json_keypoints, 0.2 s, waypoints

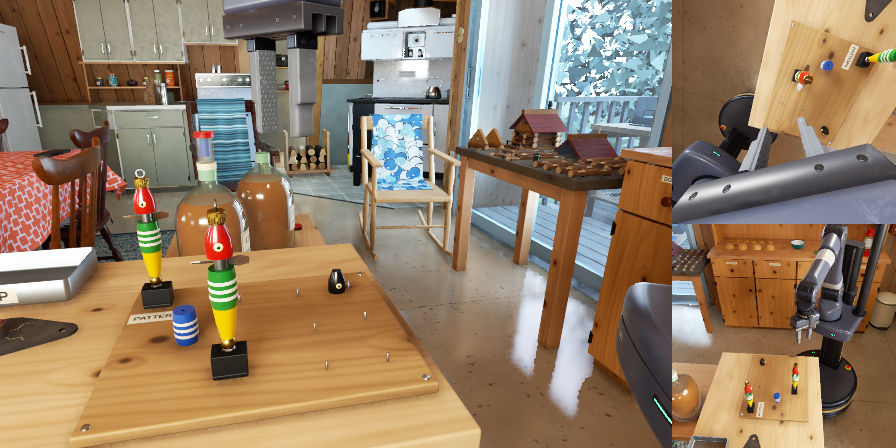R 521 67 286, 0 0 -100, 89 -46 0, 40. Camera 355 448 320, 27 -91 -31, -96 -29 0
{"arm": {"points": [520.3, 67.2, 405.7, 494.2, 81.0, 285.6, 547.4, 53.5, 285.8]}}

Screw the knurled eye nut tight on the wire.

{"arm": {"points": [505.9, 65.7, 411.6, 479.4, 79.5, 291.6, 532.5, 52.0, 291.6]}}
